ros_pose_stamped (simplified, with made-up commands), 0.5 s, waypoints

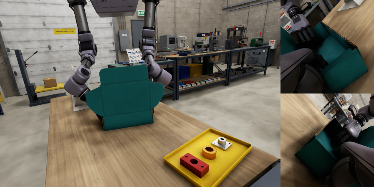R 339 -112 28, 24 9 -97, -10 99 7, 19, tips 14 38 123, 23 72 125, 5 72 124, -13 70 121, -33 70 110. L 320 101 17, 6 0 -100, -10 100 0, 57, tips 15 -9 125, 24 -83 125, 5 -81 125, -13 -76 121, -34 -76 109. Base. Camera 1075 20 378, -95 8 -30, 11 99 -7
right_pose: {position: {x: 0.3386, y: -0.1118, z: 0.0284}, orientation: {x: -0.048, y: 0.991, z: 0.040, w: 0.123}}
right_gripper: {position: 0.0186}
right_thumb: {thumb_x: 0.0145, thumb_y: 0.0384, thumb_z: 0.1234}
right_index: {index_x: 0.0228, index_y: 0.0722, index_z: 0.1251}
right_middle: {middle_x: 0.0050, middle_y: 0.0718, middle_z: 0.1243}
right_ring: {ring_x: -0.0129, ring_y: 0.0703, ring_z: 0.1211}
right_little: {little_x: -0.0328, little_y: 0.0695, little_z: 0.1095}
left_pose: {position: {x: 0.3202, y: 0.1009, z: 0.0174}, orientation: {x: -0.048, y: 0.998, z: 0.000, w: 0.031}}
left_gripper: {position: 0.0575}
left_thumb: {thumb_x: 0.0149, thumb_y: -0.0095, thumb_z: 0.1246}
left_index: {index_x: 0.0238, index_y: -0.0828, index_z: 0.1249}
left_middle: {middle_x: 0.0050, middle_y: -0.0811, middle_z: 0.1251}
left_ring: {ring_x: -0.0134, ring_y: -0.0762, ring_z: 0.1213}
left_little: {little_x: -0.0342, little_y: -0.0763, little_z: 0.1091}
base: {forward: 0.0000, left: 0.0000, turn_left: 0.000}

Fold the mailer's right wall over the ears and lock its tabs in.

right_pose: {position: {x: 0.3380, y: -0.1101, z: 0.0289}, orientation: {x: -0.051, y: 0.990, z: 0.041, w: 0.121}}
right_gripper: {position: 0.0000}
right_thumb: {thumb_x: 0.0189, thumb_y: 0.0681, thumb_z: 0.1088}
right_index: {index_x: 0.0220, index_y: 0.0562, index_z: 0.1213}
right_middle: {middle_x: 0.0050, middle_y: 0.0661, middle_z: 0.1227}
right_ring: {ring_x: -0.0129, ring_y: 0.0664, ring_z: 0.1202}
right_little: {little_x: -0.0327, little_y: 0.0700, little_z: 0.1095}
left_pose: {position: {x: 0.3188, y: 0.1025, z: 0.0107}, orientation: {x: -0.054, y: 0.998, z: 0.013, w: 0.033}}
left_gripper: {position: 0.0550}
left_thumb: {thumb_x: 0.0153, thumb_y: -0.0115, thumb_z: 0.1241}
left_index: {index_x: 0.0239, index_y: -0.0791, index_z: 0.1252}
left_middle: {middle_x: 0.0050, middle_y: -0.0813, middle_z: 0.1251}
left_ring: {ring_x: -0.0138, ring_y: -0.0759, ring_z: 0.1212}
left_little: {little_x: -0.0341, little_y: -0.0766, little_z: 0.1092}
base: {forward: -0.0005, left: 0.0002, turn_left: 0.001}
